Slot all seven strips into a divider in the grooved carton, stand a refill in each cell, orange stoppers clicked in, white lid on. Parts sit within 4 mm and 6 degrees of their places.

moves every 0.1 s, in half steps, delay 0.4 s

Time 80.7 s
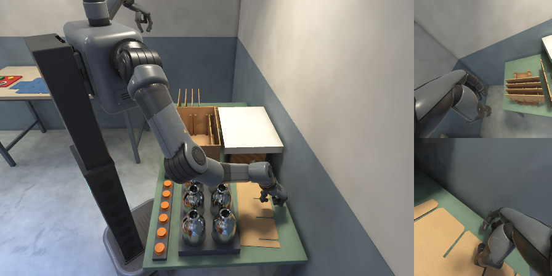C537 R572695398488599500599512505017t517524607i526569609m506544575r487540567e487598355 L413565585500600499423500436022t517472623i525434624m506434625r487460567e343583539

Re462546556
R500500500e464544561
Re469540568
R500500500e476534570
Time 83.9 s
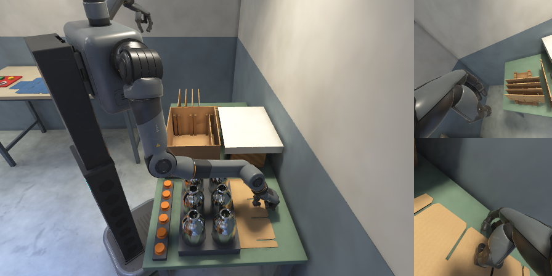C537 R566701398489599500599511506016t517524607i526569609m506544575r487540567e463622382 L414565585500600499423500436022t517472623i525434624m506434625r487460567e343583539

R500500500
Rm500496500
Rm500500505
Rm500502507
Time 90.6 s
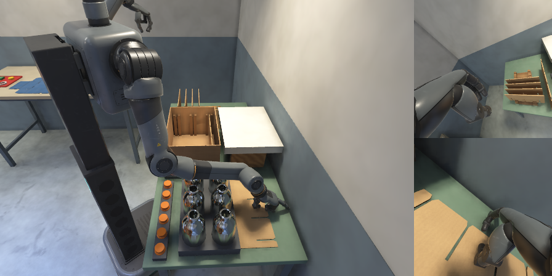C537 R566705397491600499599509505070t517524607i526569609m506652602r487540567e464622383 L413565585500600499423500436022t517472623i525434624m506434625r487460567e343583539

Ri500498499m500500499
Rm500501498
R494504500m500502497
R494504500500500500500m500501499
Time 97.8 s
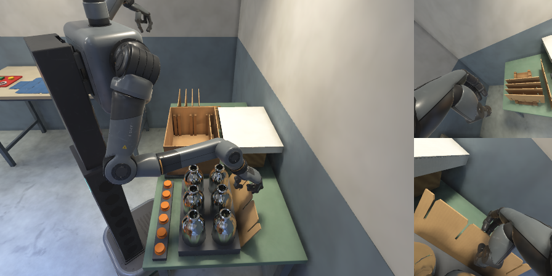C537 R542671396491600499599509505031t517524607i526569608m506574625r487540567e436615368 L413565585500600499423500436022t517472623i525434624m506434625r487460567e343583539

Ri501510502
Ri500497502
Ri500495502
Ri500495502
Ri500498502
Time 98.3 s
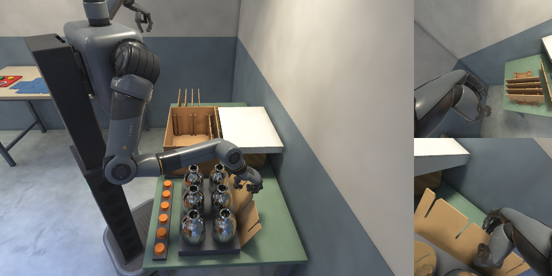C537 R542671396491600499599509505034t517524607i527574607m506574625r487540567e436615368 L414565585500600499423500436022t517472623i525434624m506434625r487460567e343583539

Ri500497502
Ri500495502
Ri500495502
R497504499i500497502
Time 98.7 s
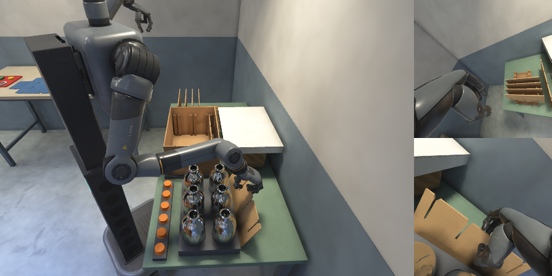C537 R542671396491600499599509505032t517524607i526571610m506574625r487540567e436615368 L413565585500600499423500436022t517472623i525434624m506434625r487460567e343583539

Ri500502502
Ri501508503
Ri501510503
R496510499i501510502e500496494
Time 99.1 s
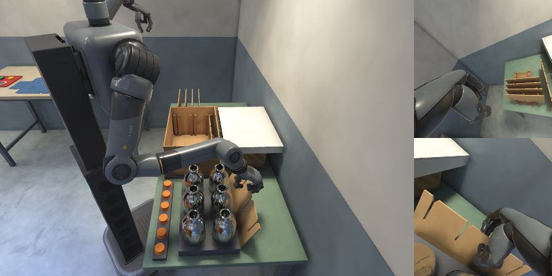C537 R542670396491600499599509506030t517524607i526566612m506574625r487540567e436615368 L413565585500600499423500436022t517472623i525434624m506434625r487460567e343583539

R494514500i501510502m500499499e502494487
R496508499i500504502e501496491
R496506499i500499502e499498498
Ri500497502
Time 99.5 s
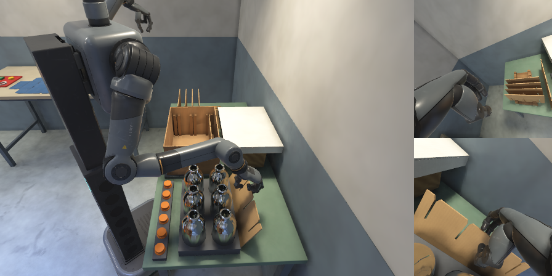C537 R542671396491600500599509505034t517524607i526574614m506574625r487540567e436615368 L413565585500600499423500436022t517472623i525434624m506434625r487460567e343583539

R500502500i500498502
Ri500500502
Ri500502502
Rt501509503i499495502m500493501
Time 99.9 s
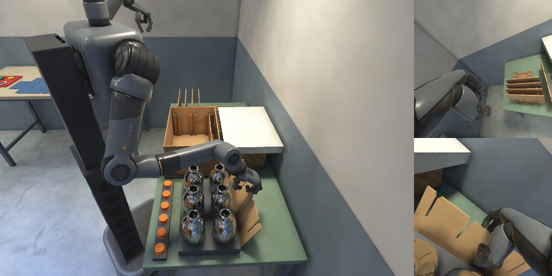C537 R541673396491600499599509505036t517524607i527579617m506573624r487540567e436614366 L413565585500600499423500436022t517472623i525434624m506434625r487460567e343583539

Rt502513503m500494501
Rt501511503i499495501m500493500
Rt500506506i499495501m500492499
Rt500506505i499494501m500491499
Rt501505505m500491498
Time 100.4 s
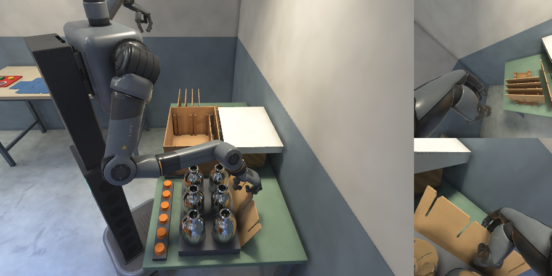C537 R541673396491600499599509505033t518526609i527578620m506572624r487540567e436614366 L414565585500600499423500436022t517472623i525434624m506434625r487460567e343583539

Rt501505504i500494501m500491497
Rt501507503i499494501m500492497
Rt500505504i499494501m500491497
Ri499494501m500491496
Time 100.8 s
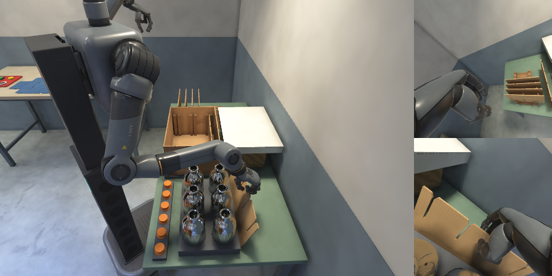C537 R541673396491600499599509505012t519537615i526571621m506561624r487540567e436614366 L413565585500600499423500436022t517472623i525434624m506434625r487460567e343583539

Rt500505502i499494500m500489495
Rt501507500i500494500m500489494
Rt502513497i499494500m500489494
Rt503514495i500494500
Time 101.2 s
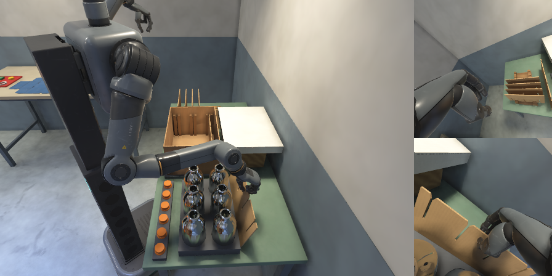C537 R541673396491600499599509506003t519541621i525563623m506557624r487540567e436614366 L413565585500600499423500436022t517472623i525434624m506434625r487460567e343583539

Rt502513494
Rt502509495i500492498
Rt501508495i499489496
Rt502511493i499488495m500489494
